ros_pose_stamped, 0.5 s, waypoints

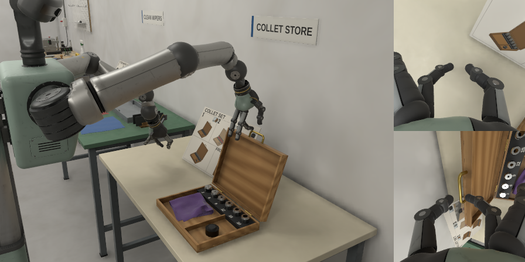R 785 -105 344, 41 -1 -91, -91 -1 -41, 22, tips 0 -21 145, 23 102 129, 0 19 146, -23 102 129. L 624 397 111, 40 24 -88, 51 -86 0, 22, tips 0 21 145, 23 -102 129, 0 -19 146, -23 -103 129. Base. Camera -37 -1144 788, 45 83 -34, 88 -48 -1
right_pose: {position: {x: 0.7854, y: -0.1052, z: 0.3437}, orientation: {x: -0.694, y: 0.689, z: -0.150, w: 0.144}}
right_gripper: {position: 0.0223}
right_thumb: {thumb_x: 0.0000, thumb_y: -0.0210, thumb_z: 0.1447}
right_index: {index_x: 0.0230, index_y: 0.1020, index_z: 0.1291}
right_middle: {middle_x: 0.0000, middle_y: 0.0190, middle_z: 0.1463}
right_ring: {ring_x: -0.0230, ring_y: 0.1025, ring_z: 0.1290}
left_pose: {position: {x: 0.6239, y: 0.3974, z: 0.1107}, orientation: {x: -0.936, y: -0.257, z: -0.234, w: 0.064}}
left_gripper: {position: 0.0221}
left_thumb: {thumb_x: 0.0000, thumb_y: 0.0208, thumb_z: 0.1451}
left_index: {index_x: 0.0230, index_y: -0.1025, index_z: 0.1293}
left_middle: {middle_x: 0.0000, middle_y: -0.0189, middle_z: 0.1464}
left_ring: {ring_x: -0.0230, ring_y: -0.1028, ring_z: 0.1291}
base: {forward: 0.0000, left: 0.0000, turn_left: 0.000}

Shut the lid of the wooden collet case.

right_pose: {position: {x: 0.7852, y: -0.1069, z: 0.3426}, orientation: {x: -0.694, y: 0.689, z: -0.150, w: 0.144}}
right_gripper: {position: 0.0219}
right_thumb: {thumb_x: 0.0000, thumb_y: -0.0203, thumb_z: 0.1448}
right_index: {index_x: 0.0230, index_y: 0.1023, index_z: 0.1289}
right_middle: {middle_x: 0.0000, middle_y: 0.0185, middle_z: 0.1463}
right_ring: {ring_x: -0.0230, ring_y: 0.1020, ring_z: 0.1296}
left_pose: {position: {x: 0.6241, y: 0.3963, z: 0.1112}, orientation: {x: -0.936, y: -0.257, z: -0.234, w: 0.064}}
left_thumb: {thumb_x: 0.0000, thumb_y: 0.0207, thumb_z: 0.1452}
left_index: {index_x: 0.0230, index_y: -0.1024, index_z: 0.1293}
left_middle: {middle_x: 0.0000, middle_y: -0.0188, middle_z: 0.1468}
left_ring: {ring_x: -0.0230, ring_y: -0.1029, ring_z: 0.1289}
